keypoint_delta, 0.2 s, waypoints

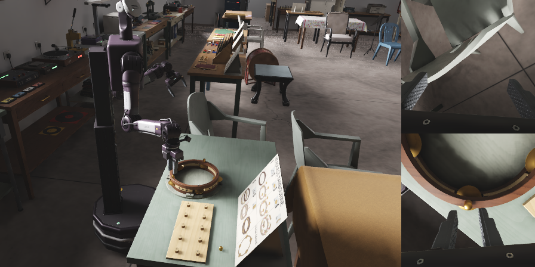R -105 865 1318, 0 100 0, 66 0 -75, 28. L -127 778 2232, 42 88 22, -68 47 -56, 110. Base. Camera 973, 2 45 89, 100 -3 0

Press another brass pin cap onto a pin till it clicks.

R500500501 L500500500 B500499472
